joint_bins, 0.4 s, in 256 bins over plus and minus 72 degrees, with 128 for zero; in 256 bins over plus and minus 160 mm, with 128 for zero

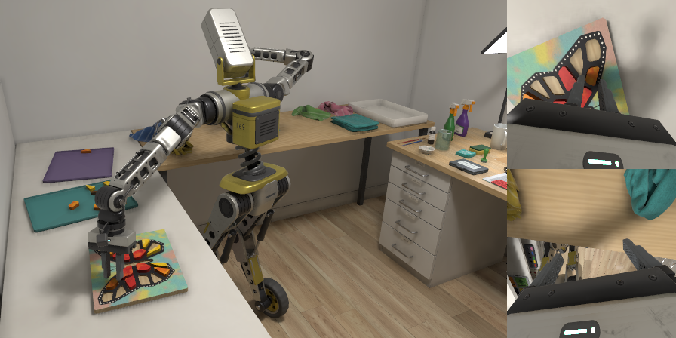R joints -8 110 27 121 -64 95 -142, 321 -337 257, 0 0 -100, 0 -100 0, 110. L joints 78 134 -127 45 127 -57 23, -226 739 45, -9 14 -99, 85 52 0, 25. Torso joints 393. Base. Camera -1119 1179 750, 62 -68 -39, -74 -67 1

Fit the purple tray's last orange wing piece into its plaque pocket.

128 128 128 128 128 128 128 255 105 132 139 154 134 133 137 59 129 128 128 128
